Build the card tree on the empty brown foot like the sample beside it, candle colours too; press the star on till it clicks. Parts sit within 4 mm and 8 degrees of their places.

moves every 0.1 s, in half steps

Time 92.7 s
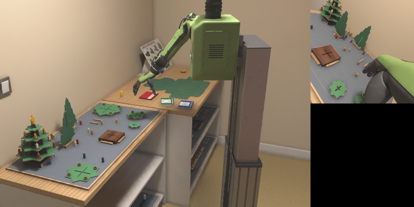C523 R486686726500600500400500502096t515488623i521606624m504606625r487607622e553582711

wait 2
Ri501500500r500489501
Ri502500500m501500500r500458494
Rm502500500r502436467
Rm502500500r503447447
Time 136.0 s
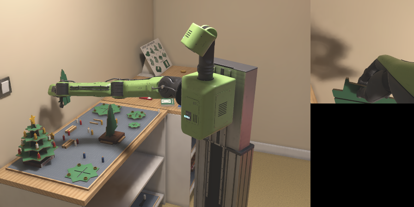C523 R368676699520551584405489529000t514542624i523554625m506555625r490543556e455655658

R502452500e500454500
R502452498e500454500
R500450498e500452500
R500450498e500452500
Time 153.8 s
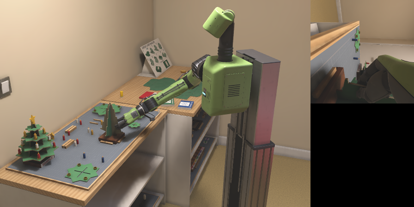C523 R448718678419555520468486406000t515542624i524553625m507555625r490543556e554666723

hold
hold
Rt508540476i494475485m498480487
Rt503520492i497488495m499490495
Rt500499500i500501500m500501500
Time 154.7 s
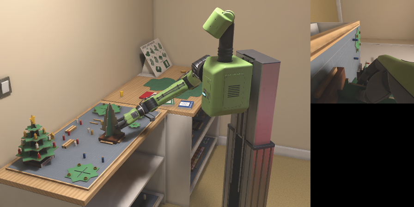C523 R448718678419555520468486406005t515537625i524557625m507559625r490543556e554667723

Rt500485499i500513500m500513500r500499505
Rt500488500m500509500r500499506
Ri500506500r500499506
Rr500499505
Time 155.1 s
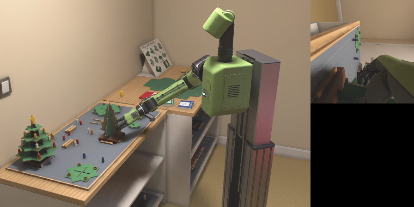C523 R448718678419555520468486406030t514524624i524569625m507569625r490541563e554667723

Rr500499504
hold
R504498499501500498500
R508494498503500495500
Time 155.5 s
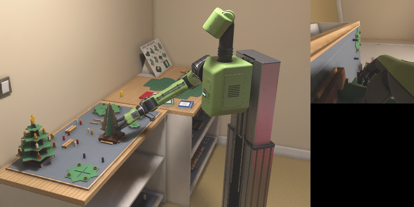C523 R448718678419555520468487406030t514524625i524569625m507569625r490540566e554666723

R513488496505500490500
R519484494508500485500
R529490493509500483500
R541502490511498480500
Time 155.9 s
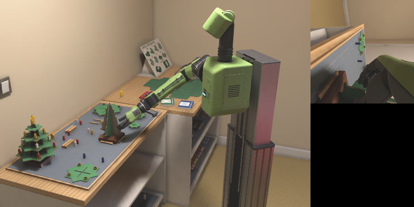C523 R452716677424561523467495406030t514524625i524569625m507569625r490540566e550656727

R557518489510496476500
R570530490509492472500
R571534492507492473500
R560528493506494477500
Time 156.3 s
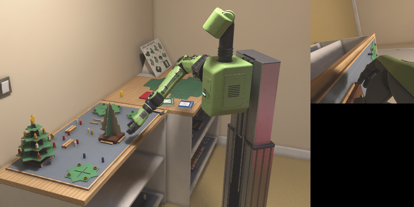C523 R467722675436573524472507404030t514524625i524569625m507569625r490540566e546645731

R542518494504496484500
R526510497504498491500
R514506498
R506502500501500498500
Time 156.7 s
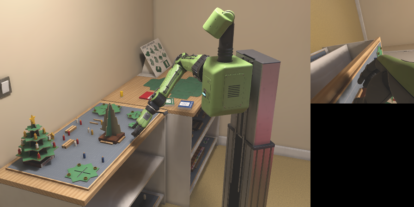C523 R472725674440576525474511404030t514524625i524569625m507569625r490540566e544641731

R502500499
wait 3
Ri500501500
Rt500495501i499508502m499494497
Rt500483502i497520502m498482484
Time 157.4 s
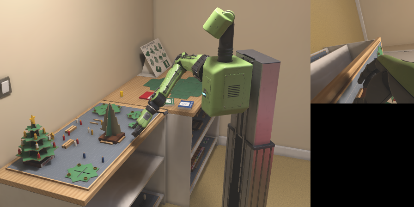C523 R473725675440576525474511404031t514523625i523571626m506568625r490540566e544640731

Rt501471500i496530500m499474463
Rt501469498i495528497m501480459
Ri494518496m501492470
Rm501500484
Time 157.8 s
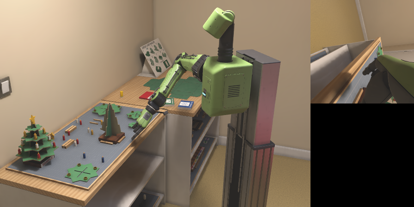C523 R473725675440576525474511404067t515491624i518604625m506542582r490540566e544640731

Rm500501493
Rm500501496
R498498499498500501500t500509501i500495502
R491492496497502503500t500516501i500488502
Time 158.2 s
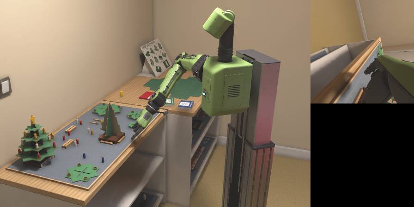C523 R472725674440576524474510404070t515490624i515605624m506544575r490540566e544640731

R483482491493508506500t500514500
R470466482489514512500t500510496i500488498
R457452475484518515500t500510490i500490492
R447438470480522518500t501511484i500488486
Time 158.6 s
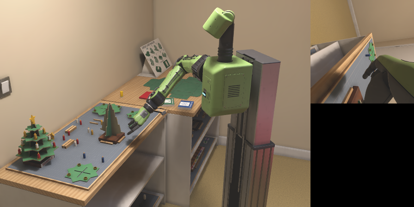C523 R468720672438574524467503406047t516505622i515590625m506544575r490540566e546645730

R444430466477524519500t500509486i500489484
R448424463475524520500t501510491i501490489
R450422465473522521500t500511496i501490495
R452418464471520521500t501510499i501491499
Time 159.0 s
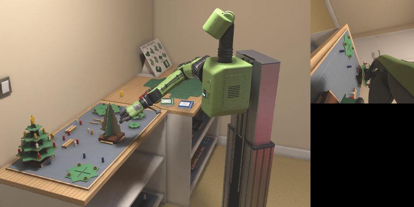C523 R455703664432569522451480415024t517520607i516574608m506544575r490540566e547655728

R456416465471518521500t500502500i501495500
R461416466470518519500t500499500i500496500
R465420466472516519500i500498500
R473430471475512516500t500502500
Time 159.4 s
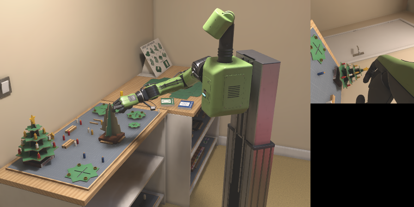C523 R447685657425564518446456428018t517523607i517568608m506544574r490540566e545668721

R481442477481508512500t500501500
R487460485486506508500t500506498i501493497m500500498r500500499
R493476490491504505500t500502500i500499500m501500500r500499500
Rt501506498i501494498m500500498r500500499
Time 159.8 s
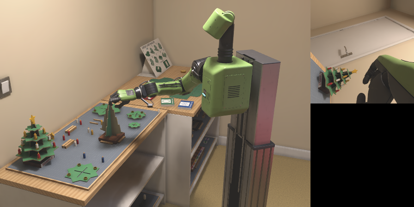C523 R444677654422561514445446436013t517527606i518565607m506544573r490540566e543674717

Rt500499501i499503502m500500501r500500501
hold
Rt500498501i499504501
hold
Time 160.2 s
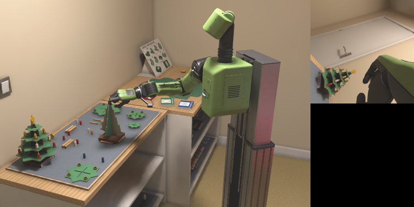C523 R444676654422561514446445437013t517527606i517567608m506544574r490540566e543674717

hold
B500500507
B500500522
B500500538
B500500543
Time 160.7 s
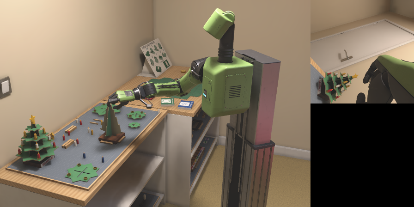C523 R442676646421561510449445434013t517527606i517567608m506544574r490540566e537674714

B500500534
B501500517
B507500503
B517500498
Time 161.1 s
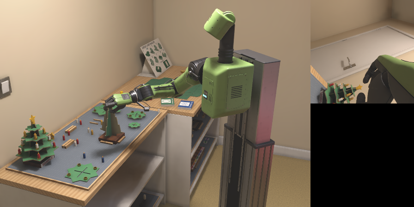C523 R440676636421561505453445431013t517527606i517567608m506544574r490540566e530674710

B530500498
B542500499
B552500500
B559500500
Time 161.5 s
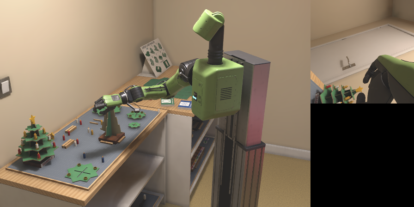C523 R425676631421561505453445431013t517527606i517567608m506544574r490540566e516674704

R498500500 B565500500
B568500500
B569500500
B567500500
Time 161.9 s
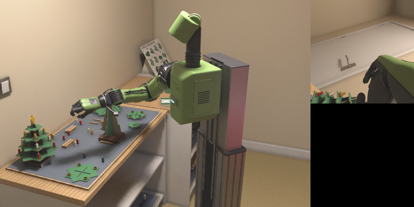C523 R399676620421561505453445431013t517527606i517567608m506544574r490540566e490674694

B564500500
B558500500
B549500500
B539500500
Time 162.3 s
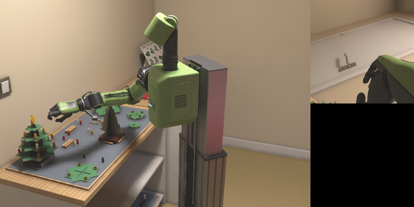C523 R376676611421561505453445431013t517527606i517567608m506544574r490540566e468674685

B528500500
B516500500
B506500498
B500500491
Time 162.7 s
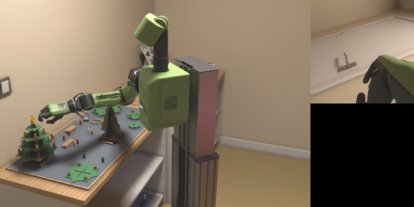C523 R369676608421561505453445431013t517527606i517567608m506544574r490540566e460674682

B499500480
B500500468
B500500457
R498500500 B500500447
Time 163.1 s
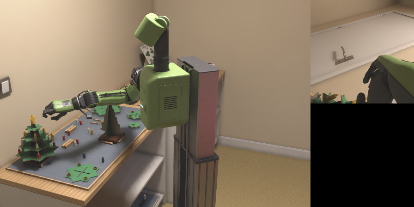C523 R372676620422561512448445435013t517527606i517567608m506544574r490540566e469674687

B500500439
B500500432
R500500500 B500500426
B500500421
